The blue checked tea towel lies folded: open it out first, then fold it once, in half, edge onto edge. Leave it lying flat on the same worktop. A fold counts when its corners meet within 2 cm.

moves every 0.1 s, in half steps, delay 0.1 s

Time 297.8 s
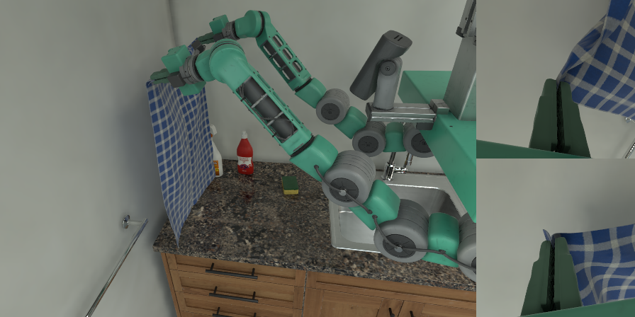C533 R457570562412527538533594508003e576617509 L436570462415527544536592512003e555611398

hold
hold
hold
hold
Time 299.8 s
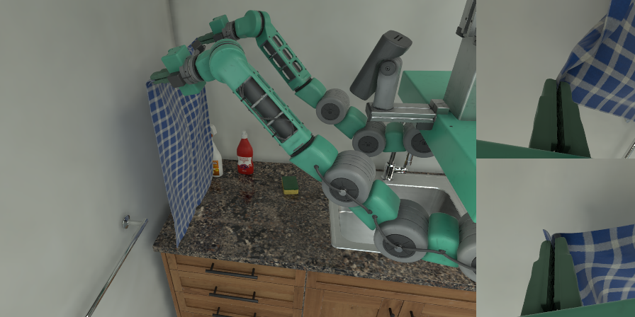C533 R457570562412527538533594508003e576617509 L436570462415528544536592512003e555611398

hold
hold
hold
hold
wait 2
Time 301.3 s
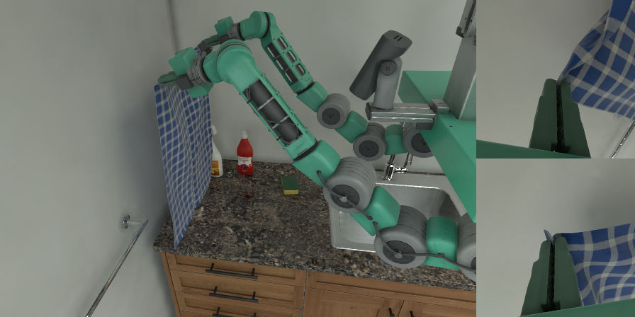C533 R464573561413531539536593506003e577623508 L443573461416531545540591512003e557617397

R594568481489506486500 L597568481497506480500
R592572482489506486500 L595572483495506481500
R595572483489506486500 L596574484496506478500
R595574483489506486500 L596574484496504478500
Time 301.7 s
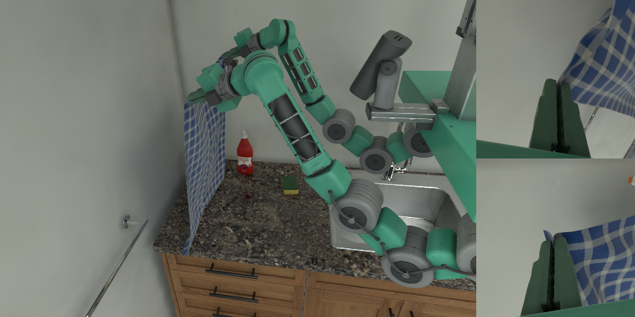C533 R482586557418541540544590499003e584637507 L462586457423542547552585509003e563632395

R595572483490506487500 L595572483497504480500
R595574483489506486500 L597574481497506480500
R595574483487506487500 L595574483496506478500
R593574484487508487500 L595574483496506478500
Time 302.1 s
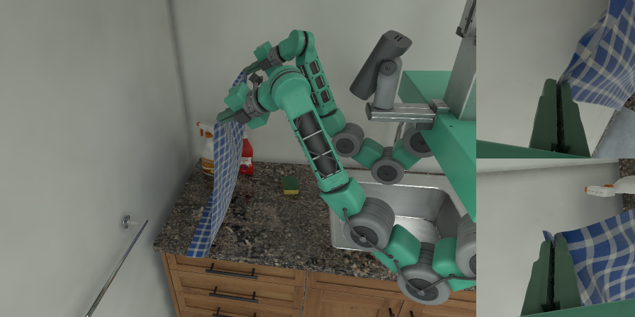C533 R504602553424551540552585490003e595653504 L484602453432554549564577505003e574646392

R592576482489510486500 L596576484499506478500
R592576482489510486500 L595576483499506478500
R594574481487510487500 L595574483499506478500
R595574483487510487500 L595574483499506478500
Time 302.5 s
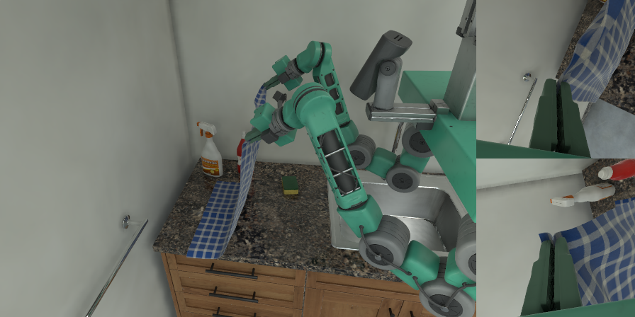C533 R520615550430559540557580482003e604661501 L500615450440562551573568502003e581655388

R595574483489510486500 L595576483499506478500
R592576482489510486500 L595574483499508478500
R592576482489510486500 L595574483499508478500
R592578482487510487500 L592578482496506478500
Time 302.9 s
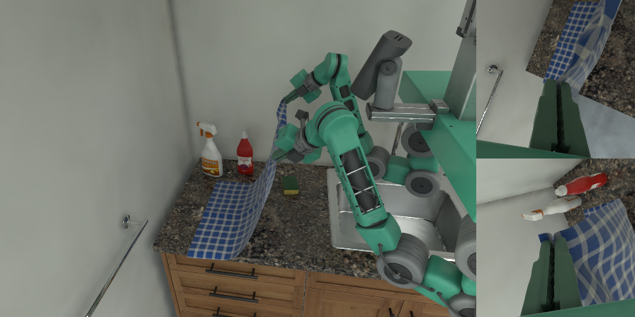C533 R539630546438567540562573472003e617670495 L519630446452570553582558498003e592665382

R592582482486512485500 L591584483493506478500
R588586483485514484500 L588586483493506478500
R583590484485516484500 L585588483493504478500
R581592484485516484500 L583592484490504477500
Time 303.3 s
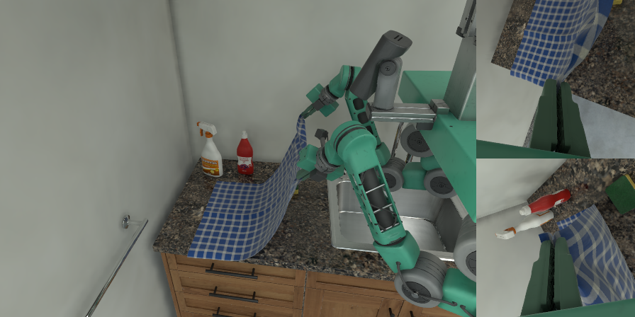C533 R559648542449577538566564460003e634679484 L539647442466578552590544493003e605676373

R582592485485516484500 L582592485490506477500
R582590485485516484500 L581590484490506477500
R581590484485516484500 L582588482490504477500
R581590481485516484500 L582588482491504479500
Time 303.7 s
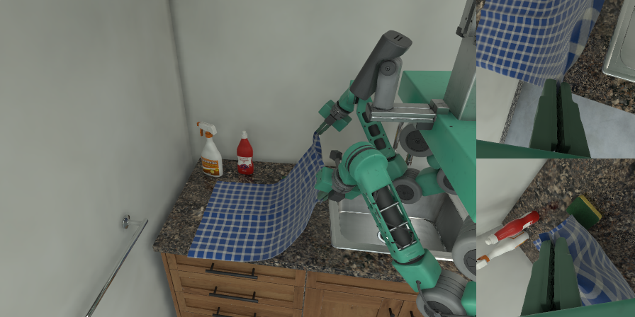C533 R574664540460584535567554448003e643683476 L554664440478584549594531489003e614681366

R582588482485516484500 L582588482490504480500
R581590484485516484500 L579590482488504481500
R578590483486516485500 L575590483487504483500
R572592482486516485500 L572592482485504487500
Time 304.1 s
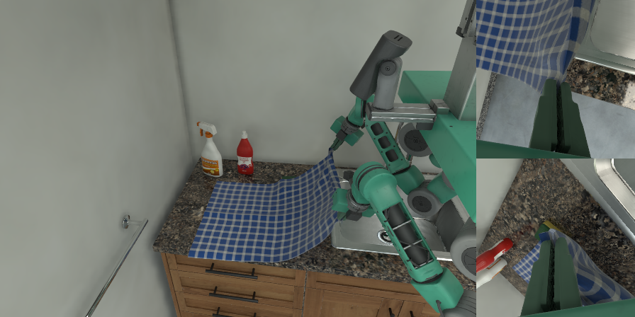C533 R592684536474592529565539435003e656687460 L572684435492590542597516484003e626688354

R571592484486516485500 L571594484483502491500
R571594484486516485500 L569594482483502491500
R571594484487516487500 L568594483483502491500
R571596484485516487500e508498461 L569594482481500492500e496546465
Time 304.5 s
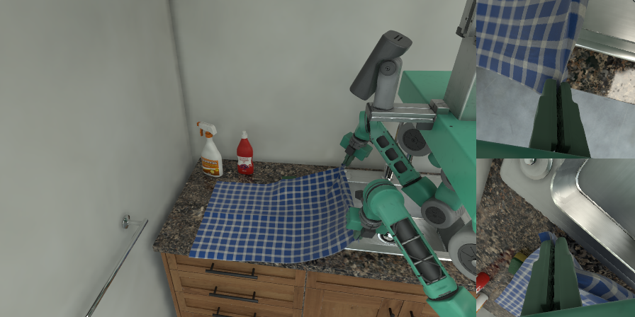C533 R604700533484596524561528426003e660689451 L585700433498594533598508482003e630691345

R568592483485518487500 L567592482479500496500
R568590483485520487500 L565590483476500498500
R565580483485522487500 L563582480472502499500
R553566484484518489500 L551566481476500501500
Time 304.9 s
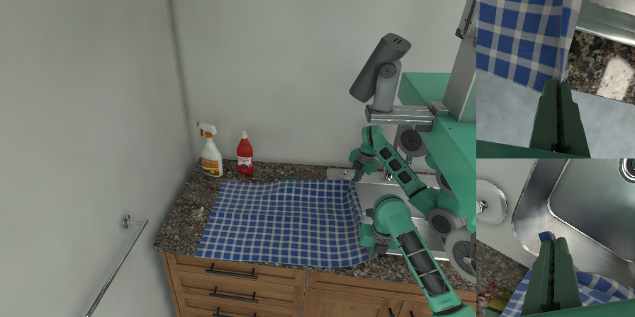C533 R618719529495599515553515417003e660689440 L598719429501598519598502481003e628698337

R535542490488514491500 L534542489481500502500
R518518497 L518520497
hold
L502500499499500498500
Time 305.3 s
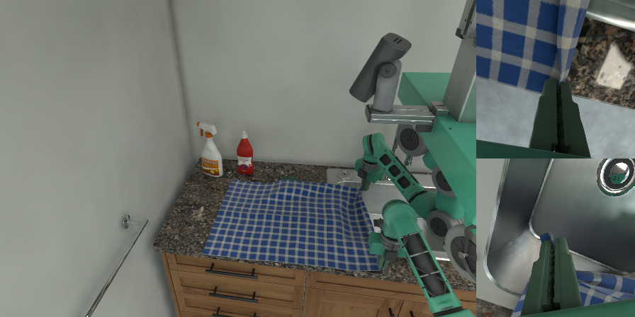C533 R626729527502600507545505411003e657688437 L606729426500600505598501480003e624698336

R500498500
hold
hold
hold
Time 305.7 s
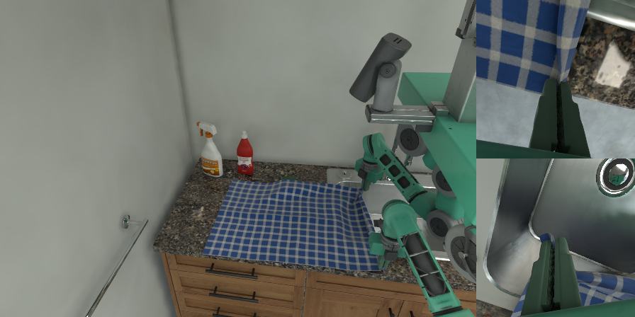C533 R626729527503600507545505411003e657688437 L606729426501600505598500480003e624697336

R488486504501500504500e500514510 L487484503501500502500
R474468505503496508500e503520520 L472466506502500503500
R453442511507492510500 L452442509504500505500
R437426513510488513500 L436428511505500506500
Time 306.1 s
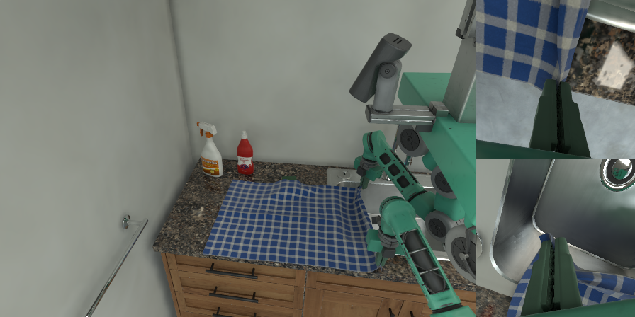C533 R622723528498600509547509412003e658691440 L601722427499600506598502480003e625695339

R427416516511484514500 L424416516507500510500
R422414517513482513500 L419414516511500511500
R422414517514482512500 L419414516513500513500
R422416517514480512500 L419416516513500513500
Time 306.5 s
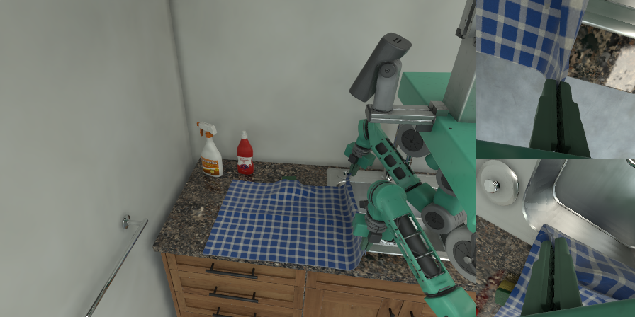C533 R607706531488598517556521420003e659691452 L586706430493599513598510481003e625690347

R421416518514480512500 L418416518513500513500
R418418518514480512500 L416418519513500513500
R415422517514482512500 L411422518513500513500
R411428518514482512500 L405428517512500516500
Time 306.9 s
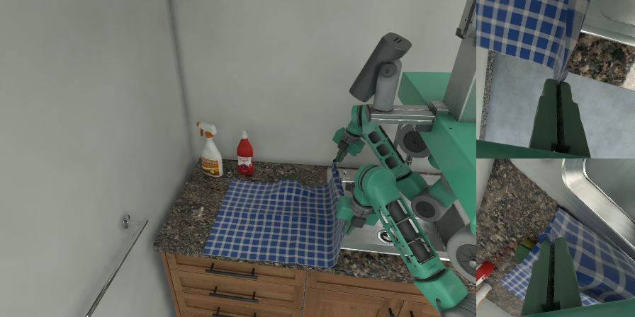C533 R590689534478595524564532430003e653689465 L569689434485596522596520482003e622684357

R405432520513480513500 L399432520511498517500
R405434520513480513500 L399436519509498518500e451494558
R402434520513480513500 L397434521510498520500e442498559
R402436520513482513500 L397436521510498520500e440498556
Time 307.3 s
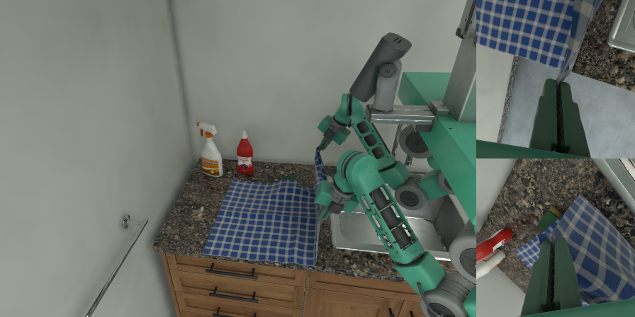C533 R574677538469591528569542441003e645687474 L551678437475593527594530484003e615682366

R403444519511482511500 L399442519509498518500e441492551
R403456519509482508500 L401458518507498515500
R408492518507482502500 L403490519504500512500
R408524518503484498500e451496528 L403524519500500507500
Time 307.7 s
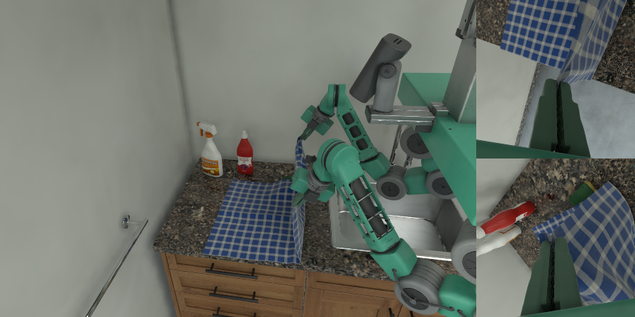C533 R552667542459587529574550455003e629683487 L528668441464588532590542487003e600680378

R412554517500484493500 L407552516497498502500
R412562517497484490500 L408562515494498499500
R412568517496486488500 L407568516494498499500
R412568517497486490500 L408568518494500499500
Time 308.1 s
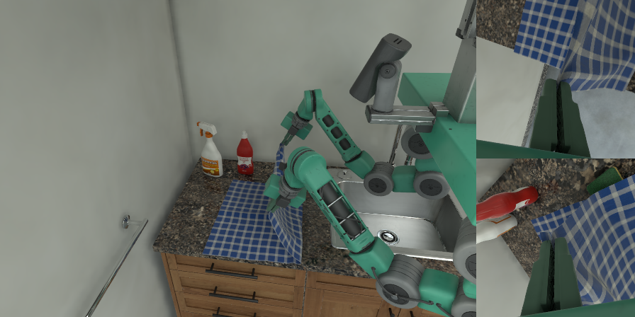C533 R534679545463590524581544462003e619683492 L509678445464589528590541486003e591682383

R414572516497486490500 L409572517494498499500
R417574516497484490500 L412574517494498499500
R423580514497486490500 L418580515494498499500
R430588514497488492500 L427588513494500499500
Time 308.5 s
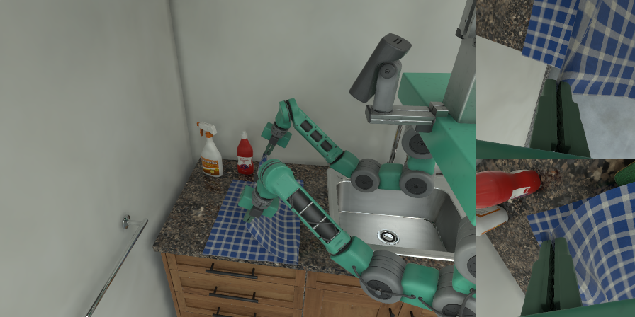C533 R517693548468593518588536470003e608682497 L491692448464590524591540485003e582682387

R439596512498488494500 L436596511495500496500
R443600514501488494500 L439602512495500496500
R447596513504492495500 L443596511495500496500
R451592512506496495500 L450594511495502496500
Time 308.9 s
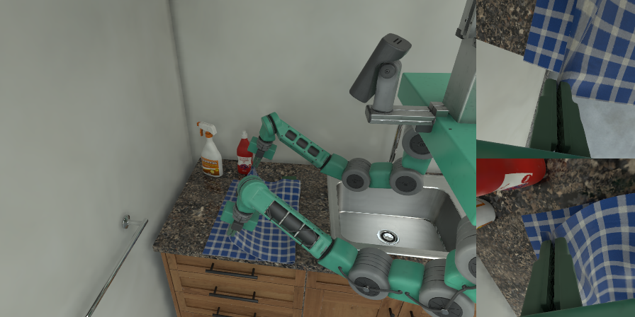C533 R506709550471594516591532476003e603683498 L480709450467592521592537484003e577682389

R460584510510502497500 L458584507494504499500
R467572510516506498500 L466574506494504502500
R478556507516506498500 L476556505495504504500
R485540504512504499500 L485542504
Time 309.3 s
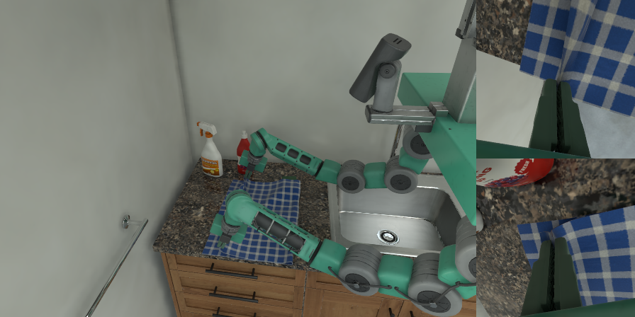C533 R498724552474593524592532477003e599685498 L471724451468593518591536480003e572681391

R494520505 L492522503
hold
hold
hold
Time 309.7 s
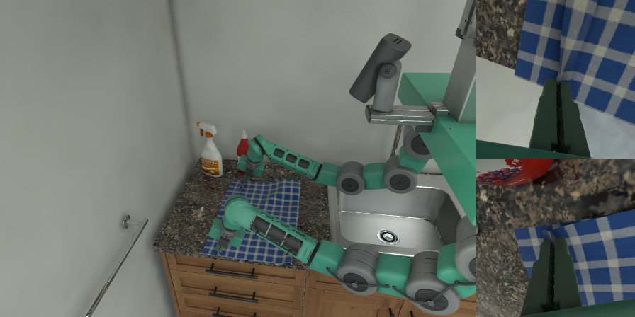C533 R497728553474593527592533477003e598686497 L470728452467593518591536479003e571681391

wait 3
R494502502 L498500501501502502500
R489502506502502499500 L496500501
R483502508 L494502502
R482504509 L494504502501500502500
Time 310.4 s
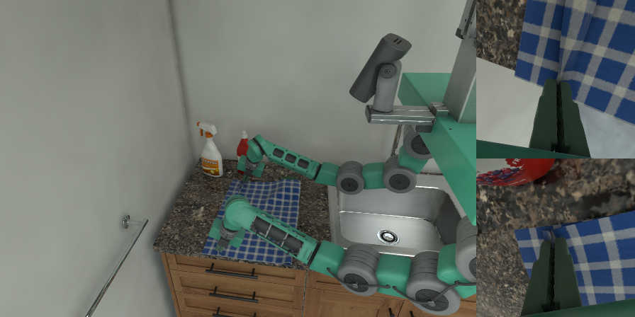C533 R496728553475593528592532476003e597685498 L470728452467592518591537479003e571682391

R485512507 L494506502
R491514504500500497500 L496506501
R498516501498500491500 L496504501500500503500
R502514499497500482500 L497504500
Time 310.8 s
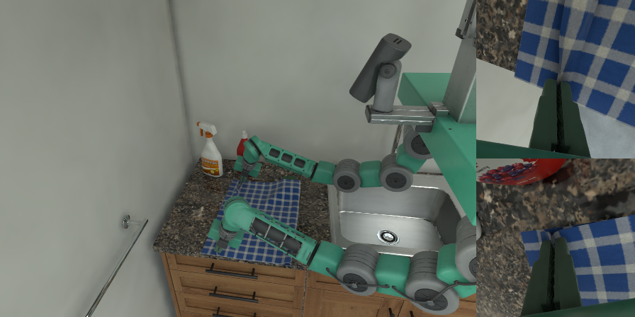C533 R493730555475593528592532476003e594684499 L468729452466592519590537479003e570682391

R504510499493500475500
R506508498491500469500
R506510498491500469500
R507508500494500472500 L500502500
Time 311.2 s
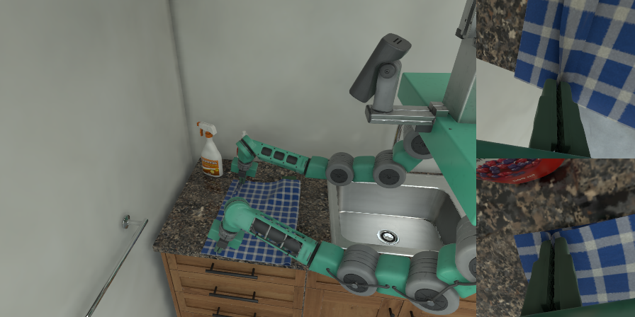C533 R493732555493597524596513475002e583673503 L468730452465592519590539479003e571682391

R507508500495500481500
R506508498497500487500
hold
hold
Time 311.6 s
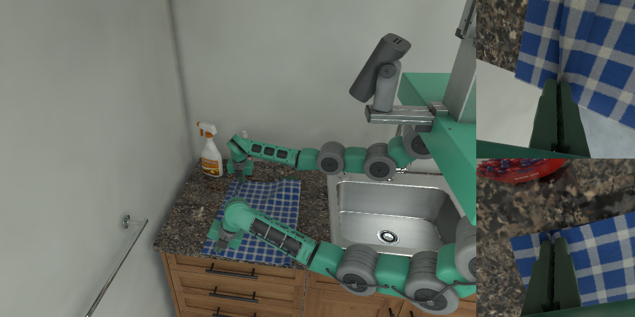C533 R494732554505598521597501475002e578666505 L468730452465592519590538479003e571682391

R504508499
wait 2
R502512499499500498510
R500514500499498498512
R497512500499498498500
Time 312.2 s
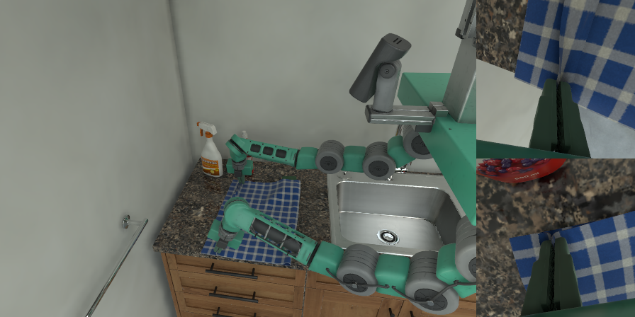C533 R494732554505598520597500475002e577665505 L468730452465592519590538479003e571682391

R496510501499500498518 L500500500500500500510
R494508499 L497496500
R494508499500500500523 L493494500500500500522
R494508499 L490492500
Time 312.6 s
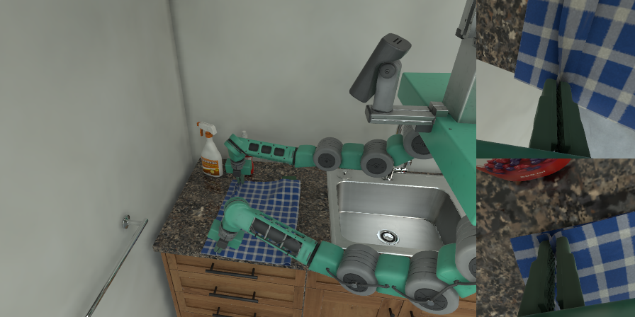C533 R492732555506598520597499475013e575663506 L468729452465592519590538479003e570681392

R496510501500500500516 L490492500500500500533
R497512500 L488492501
R496514498500500500508 L484492502
R496512498 L482496503
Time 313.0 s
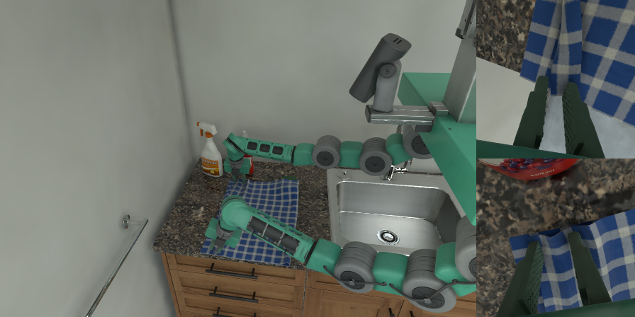C533 R491731555505598520597500476032e574661506 L465728453465592519590539479028e568679393

R496512498499500498510 L481498505
R496512498 L479500506
R497512500 L476500505
R499514498 L474500505
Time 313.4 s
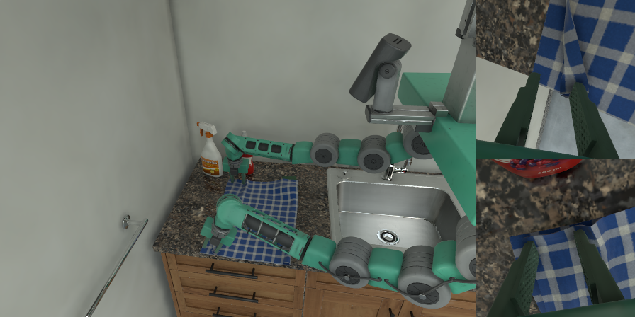C533 R489731555506598520597499476043e572658507 L461727454465592519590538479036e564675394

L475500504
L474500505
L474500505
L474502505
